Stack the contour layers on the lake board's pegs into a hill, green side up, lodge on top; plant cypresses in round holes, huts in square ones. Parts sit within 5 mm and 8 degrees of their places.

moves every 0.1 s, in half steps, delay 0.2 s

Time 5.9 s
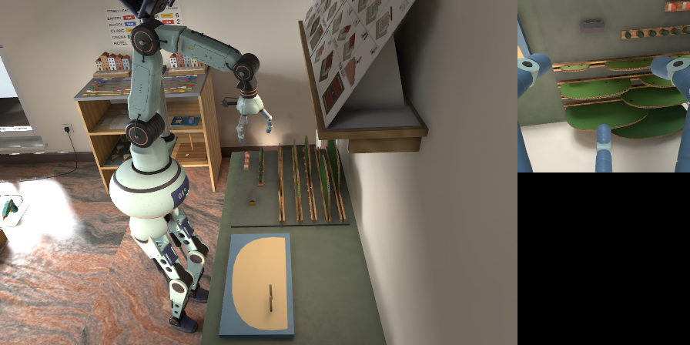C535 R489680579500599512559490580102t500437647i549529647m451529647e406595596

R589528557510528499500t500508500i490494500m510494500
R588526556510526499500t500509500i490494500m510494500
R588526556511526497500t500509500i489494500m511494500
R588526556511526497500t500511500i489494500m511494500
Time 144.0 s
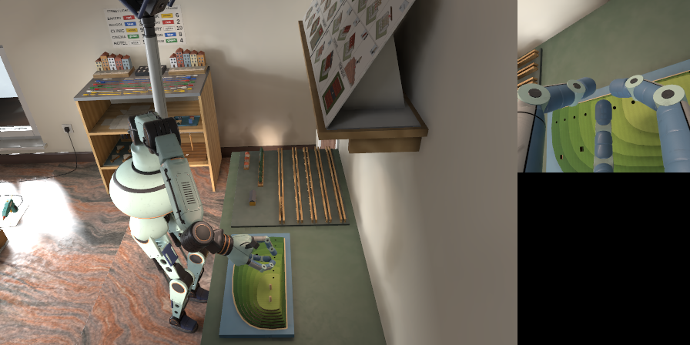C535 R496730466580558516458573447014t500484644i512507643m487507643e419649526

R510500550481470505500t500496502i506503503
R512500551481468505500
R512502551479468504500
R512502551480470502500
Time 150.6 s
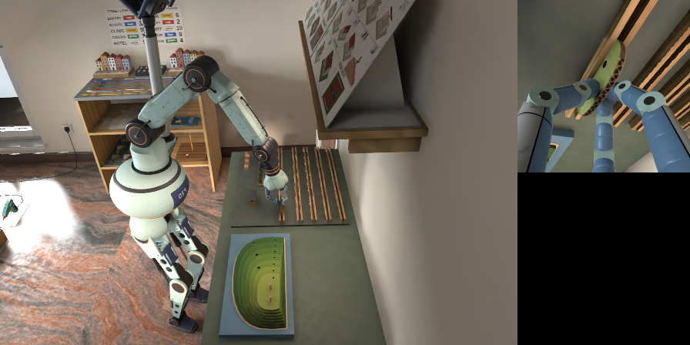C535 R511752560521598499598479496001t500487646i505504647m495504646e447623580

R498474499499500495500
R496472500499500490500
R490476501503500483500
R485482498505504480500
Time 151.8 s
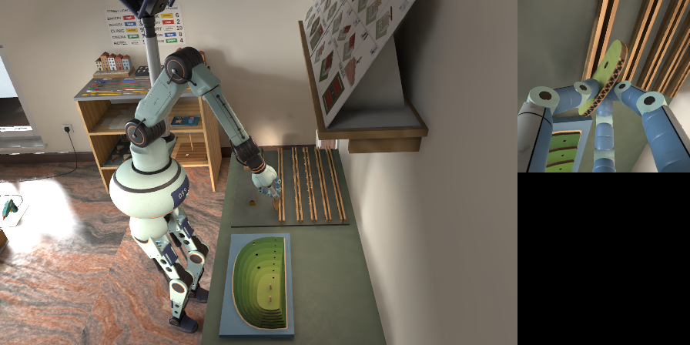C535 R505739554538592512589467468001t500487646i504504646m495504646e435613575

R490478462528524500500
R491480460528524500500
R492480458527524497500i469481470
R491482455527526497500
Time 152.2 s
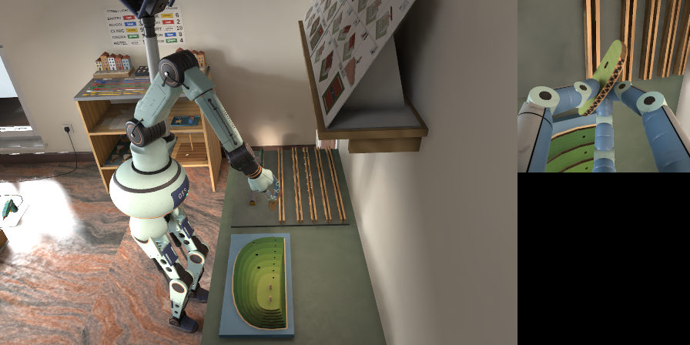C535 R502734546542588524581476446001t500487646i504504646m495504646e431614569

R491482455527526497500
R491484455527524497500
R494486452529524498500
R493488449529524498500
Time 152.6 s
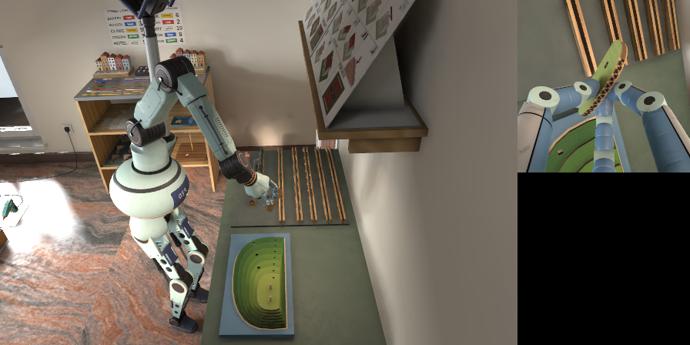C535 R501729537548581532568488428001t500487646i504504646m495504646e429616562

R493490449526524499500
R491492448524524498500
R492496447527526497500
R492498447527526497500
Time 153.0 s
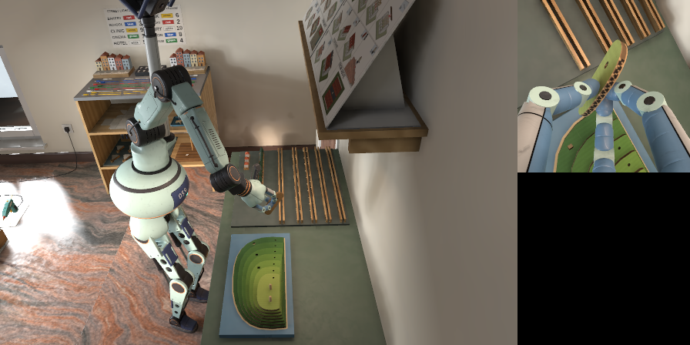C535 R499726527556573539553504416001t500487646i504504646m495504646e427620553

R491500444527524497500
R491502444527524497500
R491502444528526496500
R491502444526526495500
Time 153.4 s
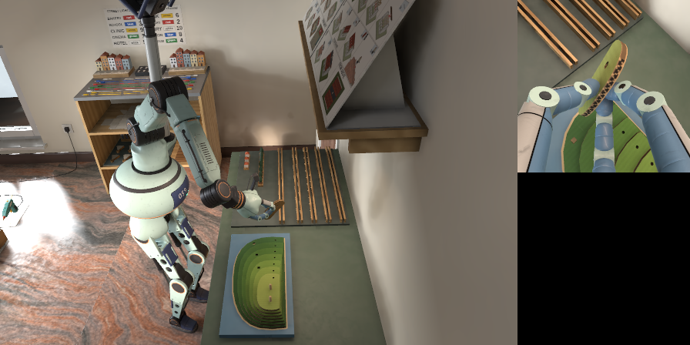C535 R497725515565564542537522410001t500487646i504504646m495504646e424627544

R490504443527526497500
R491506444527524497500
R491506444525524496500
R491508444527524497500
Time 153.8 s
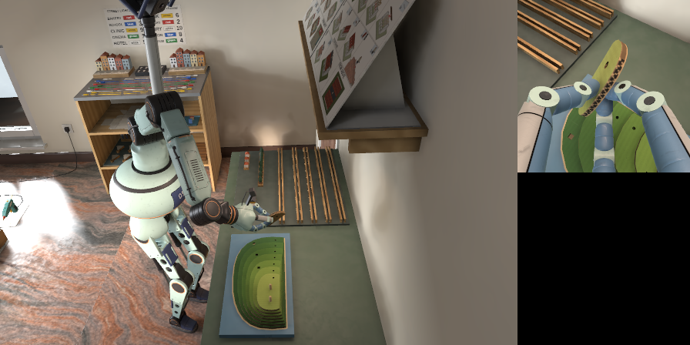C535 R496725502574553541520541411001t500487646i504504646m495504646e421634536

R490508443528526496500
R491508444526526495500
R491508444525526496500
R491508444527524497500
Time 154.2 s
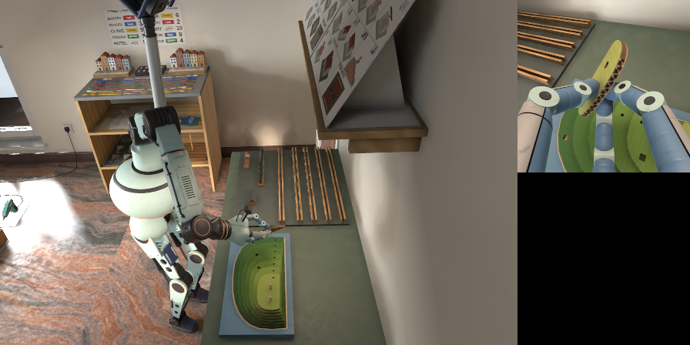C535 R494727489582544537505558419001t500487646i504504646m495504646e418643529

R491510444528524496500
R490510446528524496500
R490510446527526497500
R491512448525526496500
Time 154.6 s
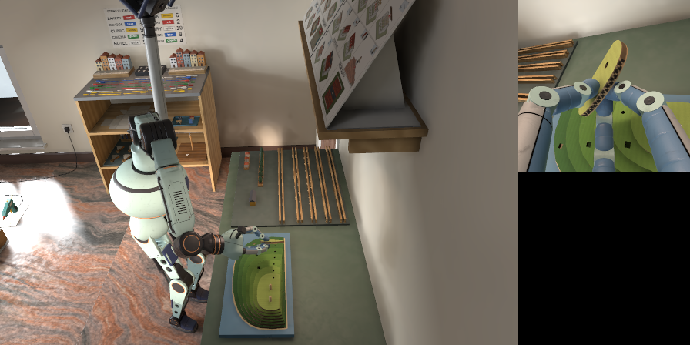C535 R492728477589534529493574433001t500487646i504504646m495504646e415652523

R491514448526524495500
R492514451528524496500
R494516452528526496500
R494516455527524497500
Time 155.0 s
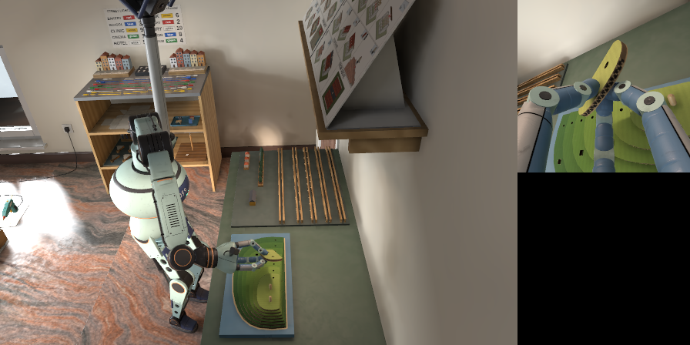C535 R490730465595527519485586452001t500487646i504504646m495504646e412660519

R493518456528524496500
R493522461528524496500
R496524467528522496500
R499522474525520496500
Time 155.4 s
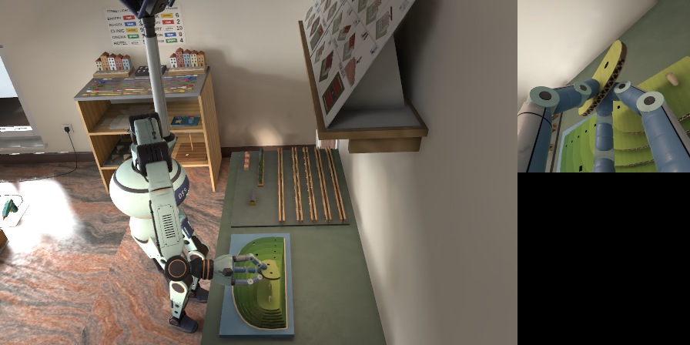C535 R489734454597521506481595475001t500487646i504504646m495504646e411667517

R500520481518516497500
R500512488511510497500
R499506495505506499500
hold
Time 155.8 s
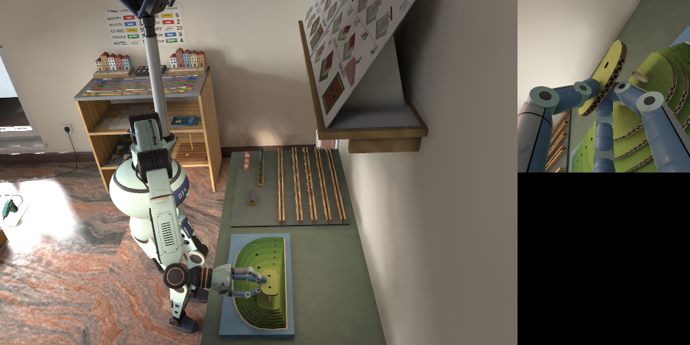C535 R488739448598518496482598496001t500487646i504504646m495504646e410672516

hold
hold
R502506501
R503512499499502502500
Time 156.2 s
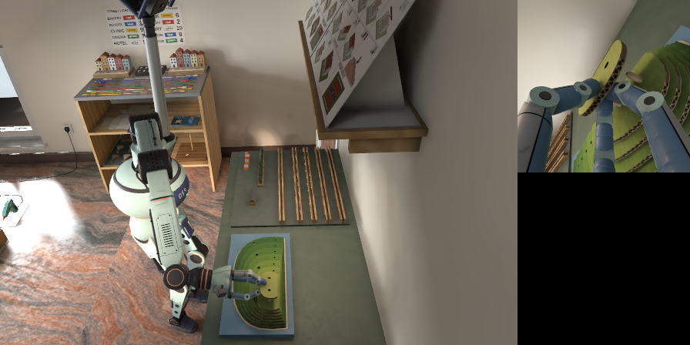C535 R488739447598518494482598499001t500487646i504504646m495504646e410672516

R503516499
R500516500499502502500
R500512500
R500508500
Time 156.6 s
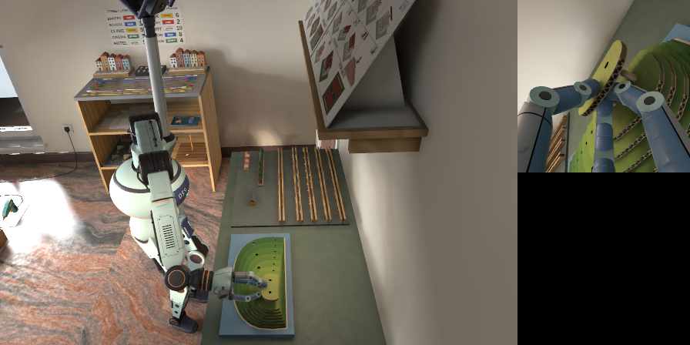C535 R488742447598519493481598499001t500487646i504504646m495504646e411674516

R500506500
R501504498
R500504500
R497504501
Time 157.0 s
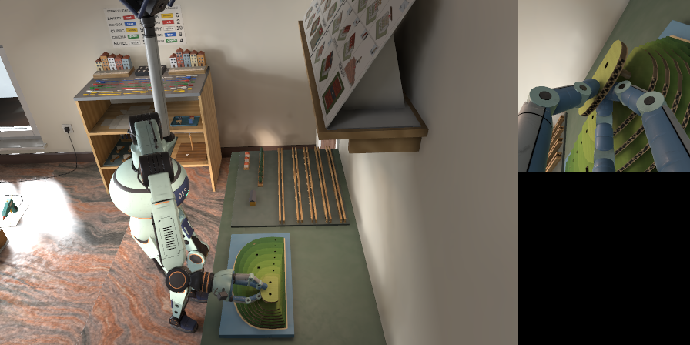C535 R488744447598519492481598499001t500487646i504504646m495504646e411675516

R500504500
R503504499
R503504499
R500504500
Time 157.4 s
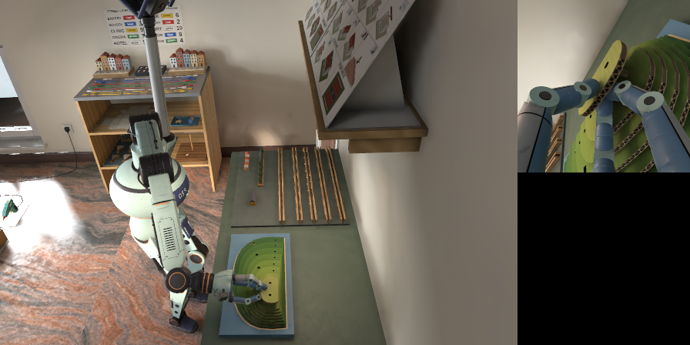C535 R488745447598519492481598499001t500487646i504504646m495504646e411676516

hold
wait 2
Rt500521488i475485479m524486481
R498500499499500502500t500507497i491494495m509495495
Rt500499500i501500500m499500500
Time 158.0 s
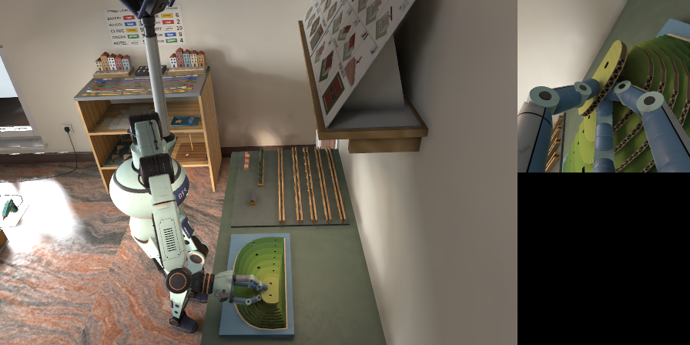C535 R488745447598519492481598499001t500487646i504504646m495504646e411676516

R497500501501500503500t500497500i503502500m498502500
R493500500501500505500t500496499i504502499m496503499
R483498501501500510500t500491499i511506500m488507500
R476494502501500514500t500491499i511506500m487508500
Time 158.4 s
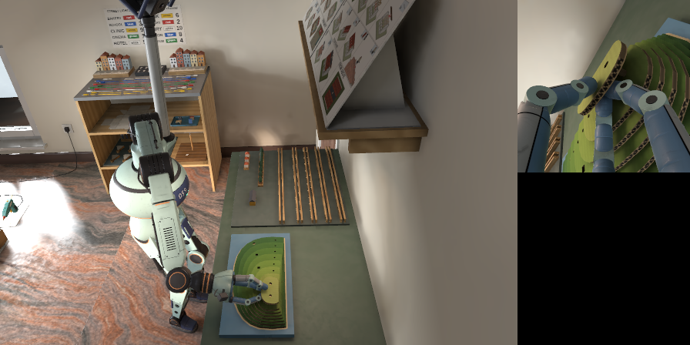C535 R488745447597521492479598499007t500483647i507505647m493504646e411676516

R471484502503500518500t500496500m487508501
R474474501504498521500t500503500i504502500m496502501
R485464503503498523500m501499501
R493456500503500523500
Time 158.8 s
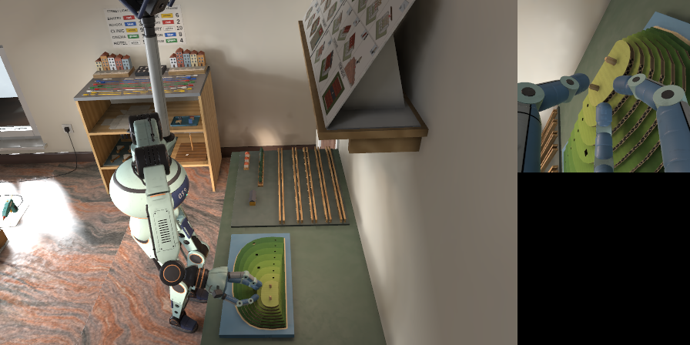C535 R482743447594532493468595501029t500476646i517510647m480512646e409668516

R500462500503500518500
R503472499502500513500
R503486499500500507500
hold
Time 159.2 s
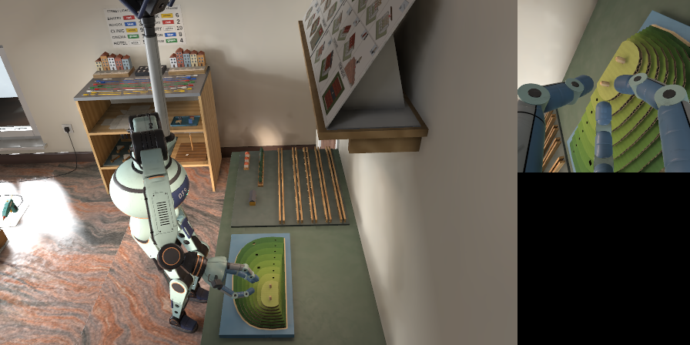C535 R481736447589545494455589503025t500480646i518511647m482510647e409656519

hold
hold
R495492501500498500500
R486486504497496501500t500494500i505503500m495503500
R481480509492488502500t500482500i515508500m485509500
